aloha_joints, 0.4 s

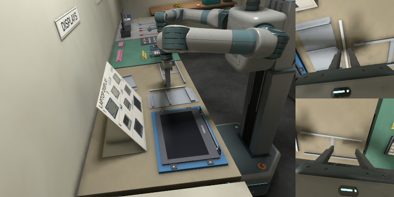R joints 86 63 -76 125 94 -100 63, 479 -329 118, 0 0 -100, 0 -100 0, 90. L joints 104 10 -110 109 -83 69 -85, 494 -37 40, 0 0 -100, 0 -100 0, 30. Torso joints 632. Base. Camera 620 1050 660, 1 -84 -55, -99 6 -11
[1.807, 0.172, -1.921, 1.905, -1.445, 1.207, -1.477, 0.23, 1.508, 1.099, -1.332, 2.190, 1.649, -1.737, 1.097, 0.70, 0.632, 0.000, 0.000, 0.000]

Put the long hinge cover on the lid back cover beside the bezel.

[1.773, 0.168, -1.942, 1.877, -1.475, 1.194, -1.492, 0.23, 1.508, 1.099, -1.331, 2.190, 1.649, -1.737, 1.097, 0.70, 0.632, 0.000, 0.000, 0.000]
